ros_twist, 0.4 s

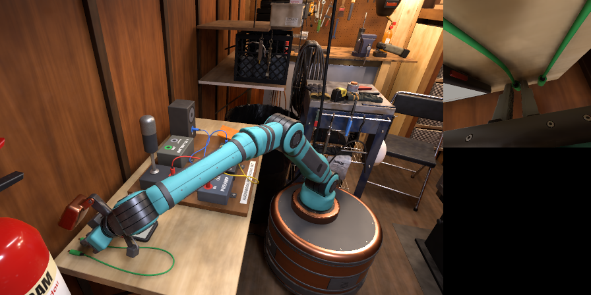R 436 1020 15, 71 30 -64, -39 92 0, 14. Camera -137 1185 596, 51 -70 -51, -80 -60 2

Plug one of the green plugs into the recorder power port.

twist: {linear: {x: -0.008, y: -0.004, z: 0.030}, angular: {x: -0.03, y: -0.01, z: 0.00}}
gripper: {position: 0.000}
